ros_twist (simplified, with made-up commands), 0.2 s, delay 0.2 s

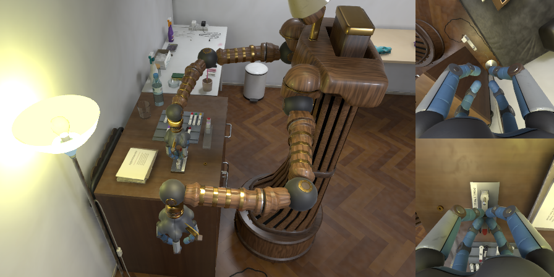R 624 236 904, -1 0 -100, 74 -67 -1, 12, tips 0 -15 177, 16 1 177, 1 16 177, -16 -1 177. L 502 780 1017, 0 0 -100, -17 99 0, 33, tips 0 26 179, 26 0 179, 0 -26 178, -27 0 179. Base. Camera 311 1361 2062, 10 -74 -67, -99 -14 0

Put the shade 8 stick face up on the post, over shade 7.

right_twist: {linear: {x: -0.001, y: 0.000, z: -0.002}, angular: {x: 0.00, y: 0.00, z: 0.00}}
right_gripper: {position: 0.026}
right_thumb: {thumb_x: 0.000, thumb_y: -0.048, thumb_z: 0.013}
right_index: {index_x: 0.062, index_y: 0.000, index_z: 0.018}
right_middle: {middle_x: 0.001, middle_y: 0.058, middle_z: 0.016}
right_ring: {ring_x: -0.057, ring_y: -0.001, ring_z: 0.017}
left_twist: {linear: {x: 0.000, y: 0.000, z: 0.000}, angular: {x: 0.00, y: 0.00, z: 0.00}}
left_gripper: {position: 0.033}
left_thumb: {thumb_x: 0.000, thumb_y: 0.000, thumb_z: 0.000}
left_index: {index_x: 0.000, index_y: 0.000, index_z: 0.000}
left_middle: {middle_x: 0.000, middle_y: 0.000, middle_z: 0.000}
left_ring: {ring_x: 0.000, ring_y: 0.000, ring_z: 0.000}
cmd_vel: {linear: {x: 0.000, y: 0.000}, angular: {z: 0.00}}
